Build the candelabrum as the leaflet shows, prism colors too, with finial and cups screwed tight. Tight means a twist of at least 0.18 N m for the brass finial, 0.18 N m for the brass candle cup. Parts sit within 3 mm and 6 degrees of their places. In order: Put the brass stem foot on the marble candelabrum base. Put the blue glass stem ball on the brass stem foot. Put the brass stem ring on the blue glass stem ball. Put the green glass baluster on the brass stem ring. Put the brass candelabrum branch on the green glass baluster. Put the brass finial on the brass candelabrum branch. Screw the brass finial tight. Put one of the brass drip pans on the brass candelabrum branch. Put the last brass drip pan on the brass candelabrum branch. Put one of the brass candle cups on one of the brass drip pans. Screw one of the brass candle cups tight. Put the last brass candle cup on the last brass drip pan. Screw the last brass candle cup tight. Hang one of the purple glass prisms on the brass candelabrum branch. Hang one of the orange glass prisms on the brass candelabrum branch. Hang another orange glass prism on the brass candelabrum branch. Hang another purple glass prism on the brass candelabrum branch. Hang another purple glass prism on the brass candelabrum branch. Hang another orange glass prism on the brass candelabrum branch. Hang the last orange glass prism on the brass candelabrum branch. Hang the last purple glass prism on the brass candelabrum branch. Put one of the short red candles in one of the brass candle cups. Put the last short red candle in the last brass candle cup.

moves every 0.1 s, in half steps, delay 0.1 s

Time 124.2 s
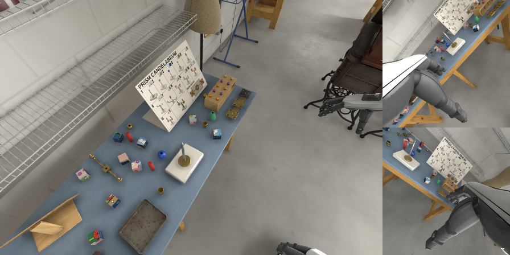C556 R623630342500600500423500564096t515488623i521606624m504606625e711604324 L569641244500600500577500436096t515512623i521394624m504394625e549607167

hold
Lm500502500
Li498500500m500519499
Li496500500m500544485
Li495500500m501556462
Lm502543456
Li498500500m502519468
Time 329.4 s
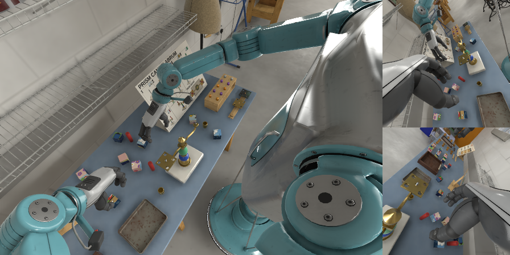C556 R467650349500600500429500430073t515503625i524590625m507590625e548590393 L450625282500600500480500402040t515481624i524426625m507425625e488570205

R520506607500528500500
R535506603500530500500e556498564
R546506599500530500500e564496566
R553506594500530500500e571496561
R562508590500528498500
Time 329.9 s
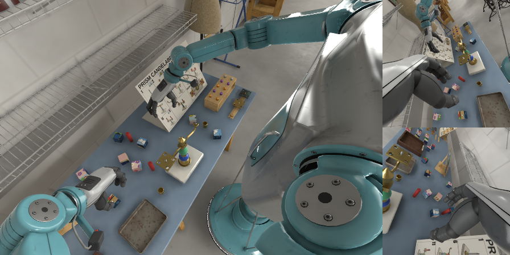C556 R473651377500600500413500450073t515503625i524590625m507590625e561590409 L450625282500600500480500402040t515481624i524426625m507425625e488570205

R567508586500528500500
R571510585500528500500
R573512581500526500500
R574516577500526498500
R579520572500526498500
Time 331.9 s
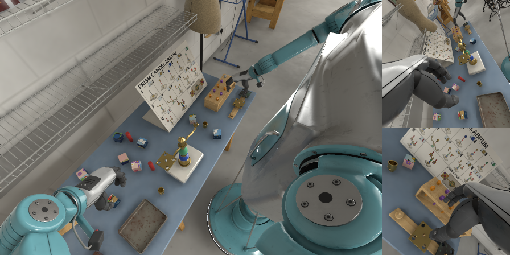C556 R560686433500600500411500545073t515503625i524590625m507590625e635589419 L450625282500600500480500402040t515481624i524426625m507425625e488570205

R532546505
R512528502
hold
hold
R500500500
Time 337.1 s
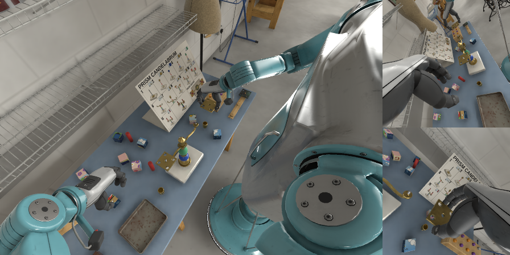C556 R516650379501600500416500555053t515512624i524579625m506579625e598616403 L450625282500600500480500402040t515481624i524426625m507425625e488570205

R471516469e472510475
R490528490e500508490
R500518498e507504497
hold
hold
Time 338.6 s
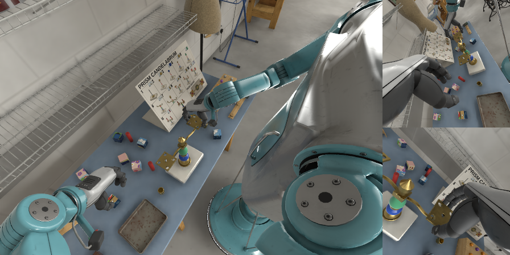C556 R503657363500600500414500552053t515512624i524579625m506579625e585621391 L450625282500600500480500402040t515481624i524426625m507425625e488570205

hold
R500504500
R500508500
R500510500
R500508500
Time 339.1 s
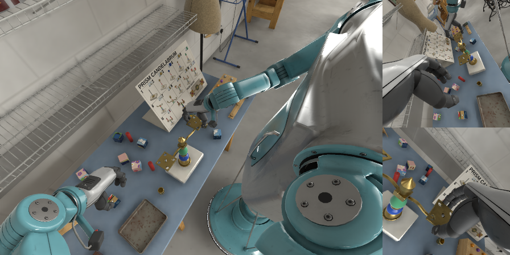C556 R503658363500600500414500551053t515512624i524579625m506579625e585621391 L450625282500600500480500402040t515481624i524426625m507425625e488570205

R500506500
R500504500
hold
R500502500
hold
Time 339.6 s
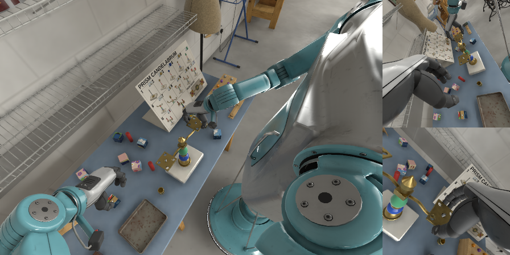C556 R503659363500600500414500551053t515512624i524579625m506579625e585621390 L450625282500600500480500402040t515481624i524426625m507425625e488570205

hold
hold
R500502500
hold
R500502500
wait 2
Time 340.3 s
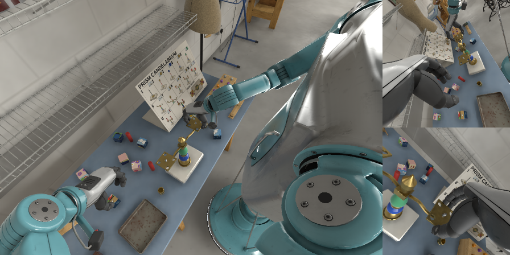C556 R503660363500600500414500551053t515512624i524579625m506579625e585621390 L450625282500600500480500402040t515481624i524426625m507425625e488570205

Rt500513499i500494500m500494499 L505522507500490500500i500499500m500499500
Rt500499500i500499500m500499500 L509548516500480500500
Ri500501500m500501500 L516572525500472500500
R500496500t500499500i500502500m500502500 L517584529500466500500
R500472500t500499500i500503500m500502500e490494509 L521592532500462500500
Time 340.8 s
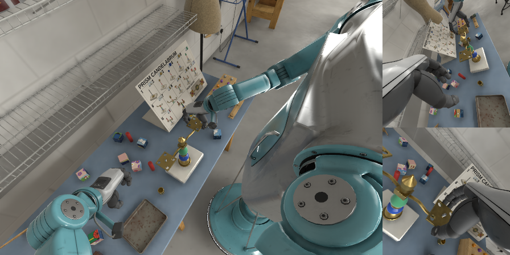C556 R503660363500600500414500551056t515510624i524581625m506581625e585621390 L452636286500600500496500400041t515481624i524425625m507425625e488572205

R501444504t500498500i500503500m500503500e485488514 L521594534500462500500
R511422520t500493500i500508500m500508500e490484525 L521594534502462502500
R520410536m500508500e496480536 L521594534502462502500
R528406551e503474543 L521594534502460500500
R533408558t500499500i500502500e506470546 L521596534500460500500
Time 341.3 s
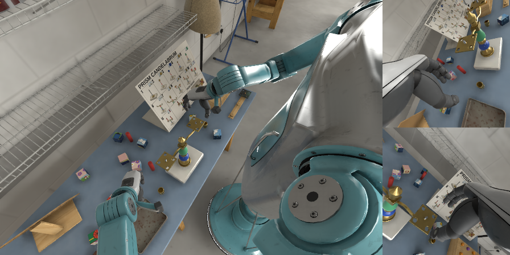C556 R506642368500600500414500551070t515504624i524589625m506589625e584618395 L458661295500600500530500405041t515481624i524425625m507424625e489583209

R536414565e514468551 L519596534500462502500
R541422572 L519596532500462502500
R545436583 L517592529500460502500
R549454592 L516586525500464502500
R553476596 L509572516500476502500
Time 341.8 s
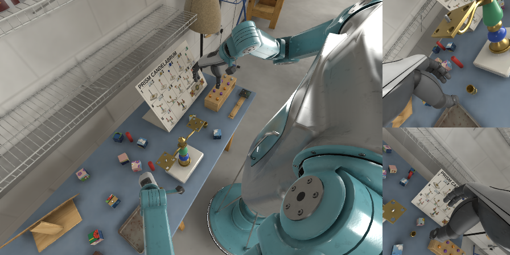C556 R516622387500600500414500551072t515503624i524590625m506590625e589610409 L463685303501600500560500420041t515481624i524425625m507424625e497605220

R554494598 L505556507
R556506599 L502532502
R556512599
R555516596 L500502500
R551518592
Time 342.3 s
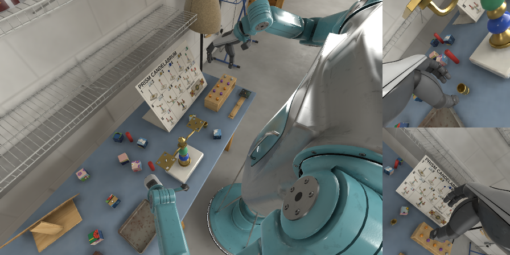C556 R530622413500600500414500551072t515503624i524590625m506590625e615599420 L464695305500600500566500425041t515481624i524425625m507424625e504614226

R540516574
R529512554
R515506529
hold
hold
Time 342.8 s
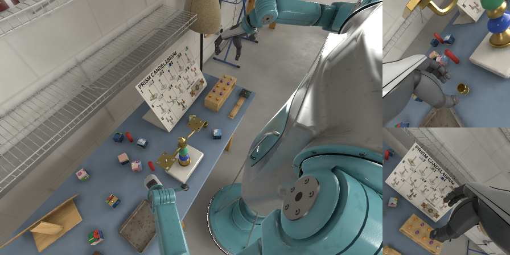C556 R538625427500600500414500551072t515503624i524590625m506590625e631587422 L464695305500600500566500425041t515481624i524425625m507424625e504614226

hold
L501518506
L504534513
L504542515
L502544511
L501540506
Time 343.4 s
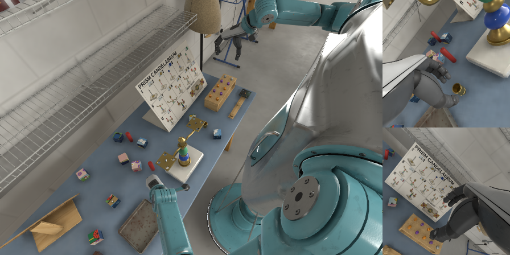C556 R538625427500600500414500551072t515503624i524590625m506590625e631587422 L464701307500600500566500425041t515481624i524425625m507424625e505616230

L502534502
L500520500
hold
hold
hold
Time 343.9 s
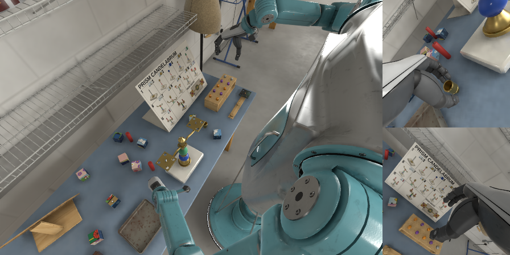C556 R538625427500600500414500551072t515503624i524590625m506590625e631587422 L464708307500600500566500425041t515481624i524425625m507424625e507619235

Lt500495500i500504500m500505500
hold
Lt500495500i500504500m500505500
Lt500496500i500504500m500505500
Lt500496500i500504500m500505500
Lt500496500i500504500m500505500
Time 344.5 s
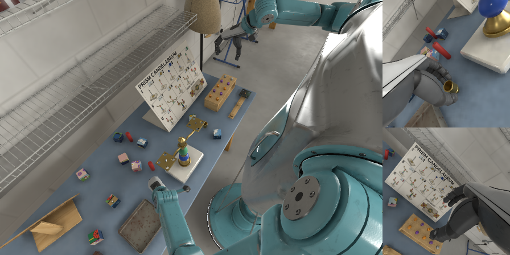C556 R538625427500600500414500551072t515503624i524590625m506590625e631587422 L464708307500600500566500425031t515476624i524430625m507430625e507619235

Lt500496500i500504500m500505500
Lt500496500i500504500m500505500
Lt500501500i500504500m500505500
Lt500499500i500499500m500501500
Lt500493498i500502499m500502498
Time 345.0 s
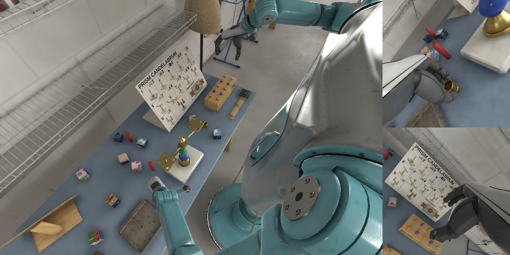C556 R538625427500600500414500551072t515503624i524590625m506590625e631587422 L464708307500600500566500425022t515473625i524435625m507437626e507619235

Lt501485496i499504499m500504498
Lt501482495i499507498m499506497
Lt501485496m499507497
Li499508498m499508497
hold
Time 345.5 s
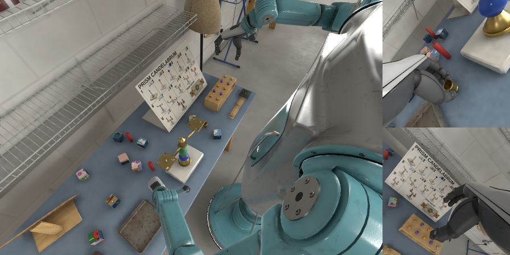C556 R538625427500600500414500551072t515503624i524590625m506590625e631587422 L464708307500600500566500425019t515470624i524435625m506437625e507619235

L500486502e491492492
L498460502
L486436508500496500500
L472418520500492500500
L458406529500488500500
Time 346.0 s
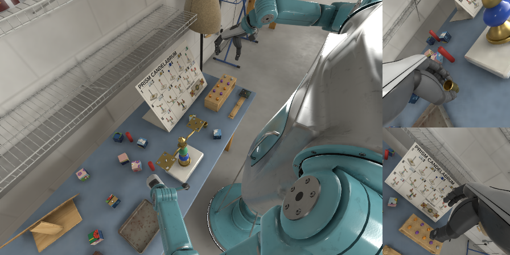C556 R538625427500600500414500551072t515503624i524590625m506590625e631587422 L463700308500600500567500426019t515470624i524435625m506438625e504616232

L454402533498486500500
L454404533500486500500
L454404533500486500500
L452404532500486500500e459474524
L452402534500488500500
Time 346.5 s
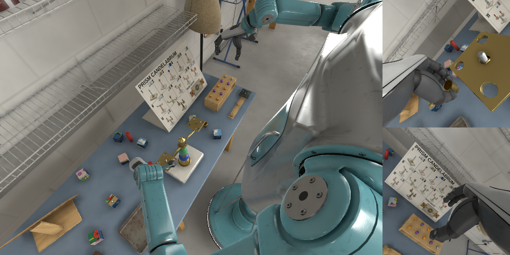C556 R538625427500600500414500551072t515503624i524590625m506590625e631587422 L452675316500600500575500434019t515470624i524435625m506438625e496611233

L454402535500486500500
L456402535500484500500
L456402535500484500500
L455402537500484500500
L478416535500486500500
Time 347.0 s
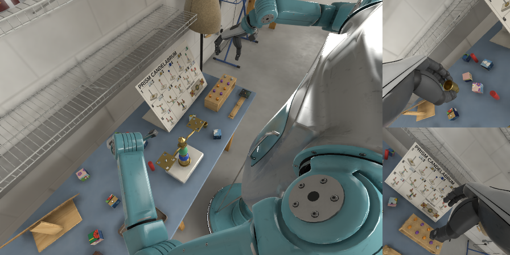C556 R538625427500600500414500551072t515503624i524590625m506590625e631587422 L440650325500600500583500445019t515470624i524435625m506438625e487605243

L514438525500490500500
L552466503500490500500i498508498m501506498
L581492477500486500500
L596510458500484500500e527524458
L602514450498484500500e530522452
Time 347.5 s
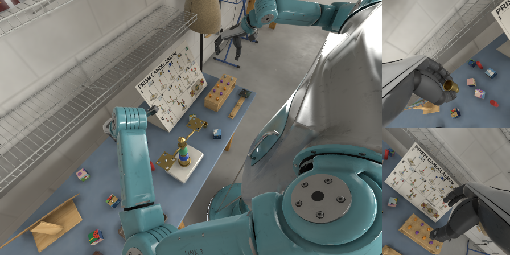C556 R538625427500600500414500551072t515503624i524590625m506590625e631587422 L446636328500600500589500455019t515470624i524435625m506438625e485604247

L598516448498484500500e532522455
L596522449498486500500
L578530458500490498500
R500500500 L549538474500494498500
L524534488
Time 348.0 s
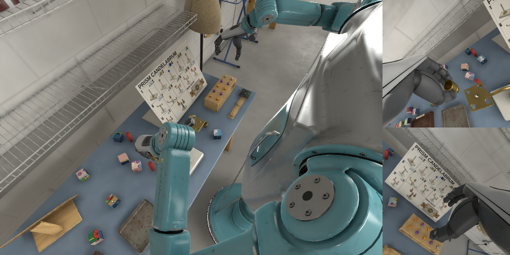C556 R538625427500600500414500551072t515503624i524590625m506590625e631587422 L470641316499600501594501467019t515470624i523435625m507438625e494610235

L509518497
L502506500498500500500
hold
hold
L507504517
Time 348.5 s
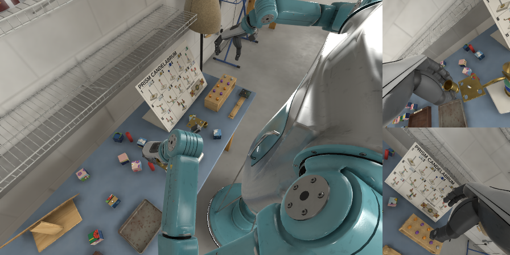C556 R538625427500600500414500551072t515503624i524590625m506590625e631587422 L473646314500600500595500468019t515470624i523435625m507438625e497612234

L514510535
L512516535
L507518519
L503512507
hold
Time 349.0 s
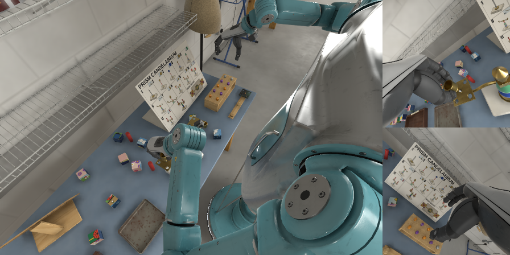C556 R538625428500600500414500551072t515503624i524590625m506590625e631587422 L476649320500600500595500468019t515470624i523435625m507438625e498614240

hold
hold
L500500502
L500502502
L500502502
L500504500
